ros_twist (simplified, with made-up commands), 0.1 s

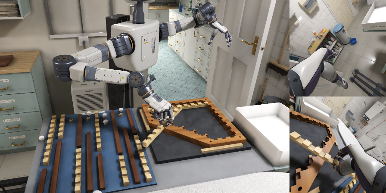R 490 -407 103, 14 0 -99, 99 9 14, 13, tips 16 34 124, 24 62 125, 7 61 125, -10 42 56, -22 42 51. L 450 299 279, 0 0 -100, -96 -30 0, 96, tips 15 12 123, 21 -106 124, 4 -106 125, -13 -107 122, -28 -104 102. Base. Camera 921 -1163 700, -51 72 -48, 81 58 1

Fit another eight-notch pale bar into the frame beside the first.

right_twist: {linear: {x: 0.027, y: 0.192, z: 0.003}, angular: {x: 0.02, y: -0.12, z: -0.69}}
right_gripper: {position: 0.000}
right_thumb: {thumb_x: 0.000, thumb_y: 0.000, thumb_z: 0.000}
right_index: {index_x: 0.000, index_y: 0.000, index_z: 0.000}
right_middle: {middle_x: 0.000, middle_y: 0.000, middle_z: 0.000}
right_ring: {ring_x: 0.000, ring_y: 0.000, ring_z: 0.000}
right_little: {little_x: 0.000, little_y: 0.000, little_z: 0.000}
left_twist: {linear: {x: 0.000, y: 0.000, z: 0.000}, angular: {x: 0.00, y: 0.00, z: 0.00}}
left_gripper: {position: 0.096}
left_thumb: {thumb_x: 0.000, thumb_y: 0.000, thumb_z: 0.000}
left_index: {index_x: 0.000, index_y: 0.000, index_z: 0.000}
left_middle: {middle_x: 0.000, middle_y: 0.000, middle_z: 0.000}
left_ring: {ring_x: 0.000, ring_y: 0.000, ring_z: 0.000}
left_little: {little_x: 0.000, little_y: 0.000, little_z: 0.000}
cmd_vel: {linear: {x: 0.000, y: 0.000}, angular: {z: 0.00}}
